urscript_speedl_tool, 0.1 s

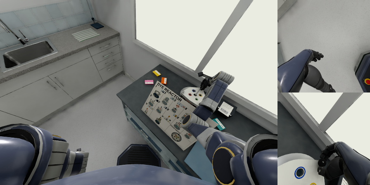R 499 587 457, 0 100 -1, 50 0 87, 26, tips 15 27 124, 24 68 125, 6 68 125, -10 40 60, -21 40 56. L -467 977 -58, 43 81 -40, 71 -57 -41, 96, tips 15 12 123, 21 -106 124, 4 -106 125, -13 -107 122, -28 -104 102. Base. Camera 1571, 0 82 57, 100 0 0

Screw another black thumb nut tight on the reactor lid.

speedl(in_tool([0.000, 0.000, 0.000, 0.03, 0.00, -1.99]), a=5) # right
rq_move(187) # right
set_thumb([0.000, 0.000, 0.000]) # right
set_index([0.000, 0.000, 0.000]) # right
set_middle([0.000, 0.000, 0.000]) # right
set_ring([0.000, 0.001, 0.010]) # right
set_little([0.000, 0.000, 0.000]) # right
speedl(in_tool([0.000, 0.000, 0.000, 0.00, 0.00, 0.00]), a=5) # left
rq_move(0) # left
set_thumb([0.000, 0.000, 0.000]) # left
set_index([0.000, 0.000, 0.000]) # left
set_middle([0.000, 0.000, 0.000]) # left
set_ring([0.000, 0.000, 0.000]) # left
set_little([0.000, 0.000, 0.000]) # left
set_base([0.000, 0.000, 0.00])
